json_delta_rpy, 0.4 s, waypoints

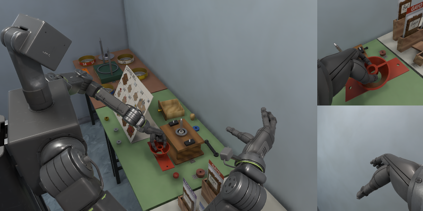R 524 -287 620, 26 96 -6, 89 -21 41, 81, tips 13 -10 103, 18 89 104, 3 90 105, -11 90 102, -24 88 86. L 469 177 157, -2 -41 -91, -100 5 0, 18, tips 12 -18 104, 13 -60 105, 6 -38 53, -8 -36 48, -18 -35 43. Base. Camera 111 -697 1058, 31 76 -57, 91 -41 -5

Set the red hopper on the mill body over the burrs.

{"right": {"position": {"x": -0.4, "y": -0.3, "z": 0.1}, "rotation": {"roll": 0.0, "pitch": -0.1, "yaw": 0.0}}, "left": {"position": {"x": 76.5, "y": 51.2, "z": 84.1}, "rotation": {"roll": -0.5, "pitch": -0.1, "yaw": 1.1}, "grip": 0.03, "thumb": {"thumb_x": 2.0, "thumb_y": -15.4, "thumb_z": -3.9}, "index": {"index_x": 1.9, "index_y": 13.8, "index_z": -3.8}, "middle": {"middle_x": 0.0, "middle_y": 0.0, "middle_z": -0.3}, "ring": {"ring_x": -0.1, "ring_y": 0.4, "ring_z": 0.3}, "little": {"little_x": 0.3, "little_y": 0.0, "little_z": 0.0}}}
